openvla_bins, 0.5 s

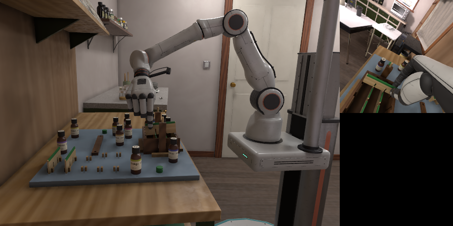R -78 42 955, 8 99 12, 1 12 -99, 0, tips 21 57 176, 24 76 178, 9 64 89, -14 61 80, -31 59 72. Base. Camera 365, 2 -98 -21

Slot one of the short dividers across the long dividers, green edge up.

126 132 129 128 127 131 1 128 128 128 128 128 128 128 128 128 128 128 128 128 128 128 128 128 128
